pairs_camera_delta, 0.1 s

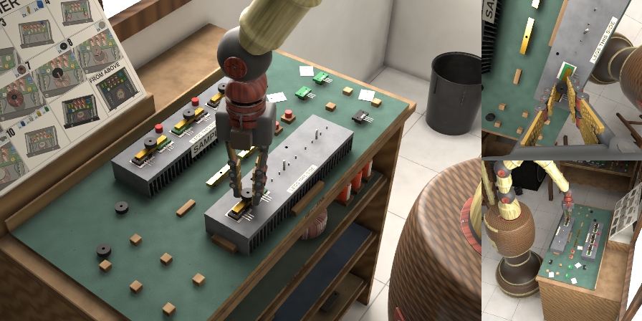R 12 48 1123, 2 75 67, 98 12 -17, 23. Base. Camera 890, -2 -74 -67

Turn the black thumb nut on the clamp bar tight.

position x=+0 y=+0 z=+0 rotation rx=+0.5 ry=+21.6 rz=+19.3 grip=-23
